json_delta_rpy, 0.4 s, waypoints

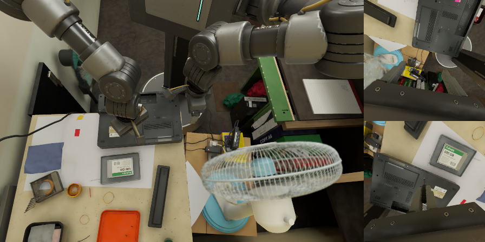R 497 -15 858, 0 0 -100, 87 -49 0, 10. L 373 149 928, 0 0 -100, -91 -42 0, 92. Base. Camera 681 157 1529, -38 -3 -92, -32 94 10

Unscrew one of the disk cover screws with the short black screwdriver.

{"right": {"position": {"x": 0.4, "y": -0.3, "z": -3.3}, "rotation": {"roll": 0.3, "pitch": 0.4, "yaw": 58.7}, "grip": 0.00}, "left": {"position": {"x": 0.3, "y": -0.1, "z": 0.1}, "rotation": {"roll": -0.5, "pitch": 0.2, "yaw": -0.1}}, "base": {"forward": -0.5, "left": 0.0, "turn_left": 0.0}}
